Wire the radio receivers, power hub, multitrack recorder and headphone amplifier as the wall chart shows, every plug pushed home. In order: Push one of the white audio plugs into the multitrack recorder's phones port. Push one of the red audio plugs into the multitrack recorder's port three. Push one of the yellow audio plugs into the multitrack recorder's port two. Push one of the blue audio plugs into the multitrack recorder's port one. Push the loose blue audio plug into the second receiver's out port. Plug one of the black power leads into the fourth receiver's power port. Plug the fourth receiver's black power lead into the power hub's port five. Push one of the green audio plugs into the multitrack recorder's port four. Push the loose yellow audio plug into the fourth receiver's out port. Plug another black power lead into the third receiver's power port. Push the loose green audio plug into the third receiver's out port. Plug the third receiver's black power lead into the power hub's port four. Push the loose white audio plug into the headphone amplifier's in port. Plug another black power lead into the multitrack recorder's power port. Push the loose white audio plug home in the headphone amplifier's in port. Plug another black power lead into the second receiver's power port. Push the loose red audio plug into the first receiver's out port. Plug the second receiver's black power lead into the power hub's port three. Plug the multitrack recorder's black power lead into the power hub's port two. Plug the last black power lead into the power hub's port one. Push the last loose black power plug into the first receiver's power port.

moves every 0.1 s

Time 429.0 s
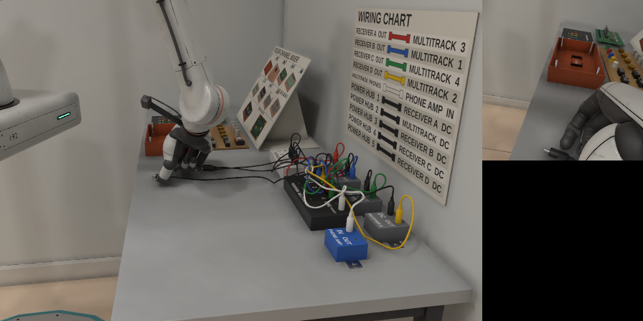C520 R447611509457590502505500600003t525549654i525584657m508562605r486557594l470555584e438459470

Ri501495500
Rt500504500i501495499
Rt500503500i501495500
Rt500499500i500499499
Rt500501498i500497498m500500497r500500497l500500498
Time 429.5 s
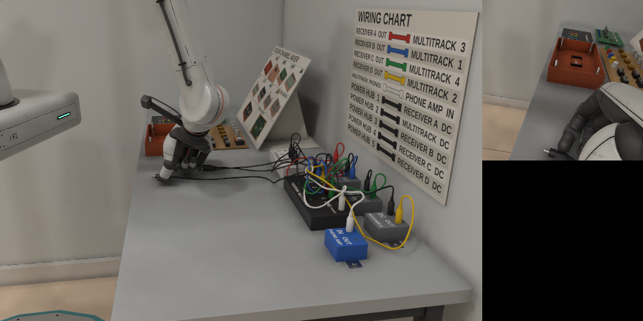C520 R447611509457590502505500600000t525552655i527580657m508562605r486557594l470555584e438459470

R499500499m501500495r500500496l500500496
Rt500503499i500497499r500500496l501500496
R499497499m500500495r500500496l501501496
R499494499m500500496r500500496l501501496
R499491499t500502499i500499499m500500496r500501496
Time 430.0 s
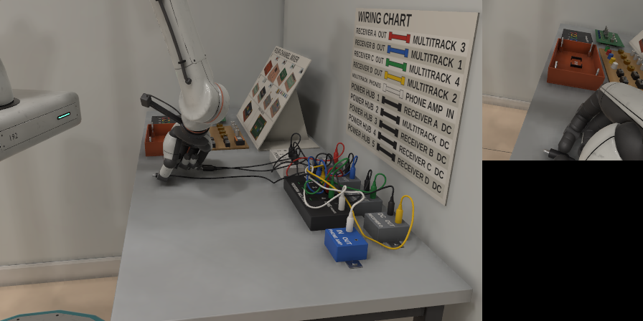C520 R447610509457590502505500600000t524552654i526579656m509562598r486557587l470556579e438459470

R499488500l500501498
R499491500r499502499l500501500
Ri500498500
hold
hold
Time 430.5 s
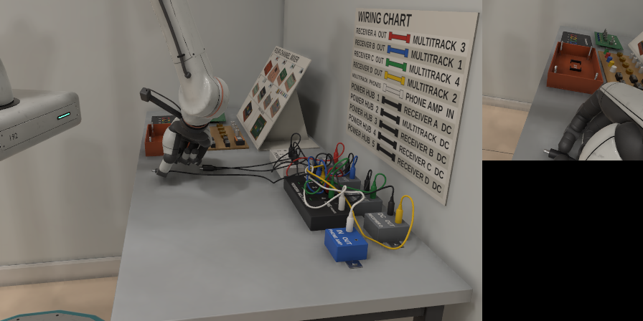C520 R447607509457590502505500600000t524553654i526579657m509562596r486559585l470558577e436456470

hold
R499494499t501503499i501497499m500500501
R500488499499500499500t501505498i501496498m500501498r500501498l500500498
R506478500495500497500m500501497r500501496l500501497
R512470502491500495500t501506497i501495497m500500496l500501497
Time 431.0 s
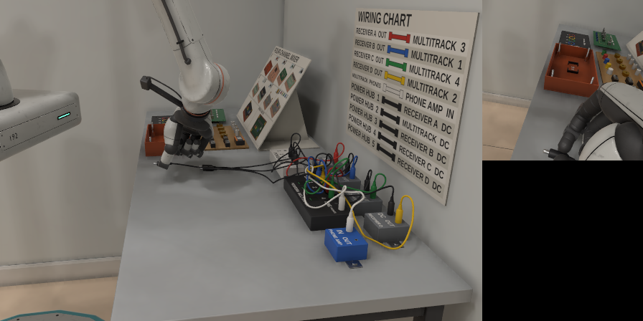C520 R448602509459591499505503600000t525553654i526579657m509563594r486559584l469558576e432452471

R520468504484500491500t501507497i501493497m500501496r500501497l500501497
R527470505478499487500t501508496i501492496r500501497
R529475507477498485500t501510496m500501498
R527480507477498485500t502511495i502491495
R524485507478499486500t502512494i502489494m500500499r499501499
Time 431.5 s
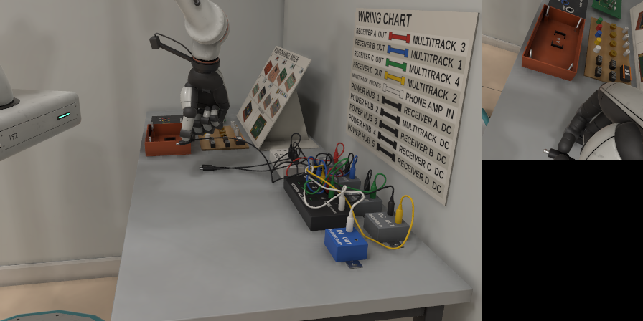C520 R463589510479591464508538592000t524553655i526579657m509564590r486560580l469559573e416438480

R523487508479500487500
R524489509478503490500
R527490509477507492500
R532490509476512489500
R535490509475515485500
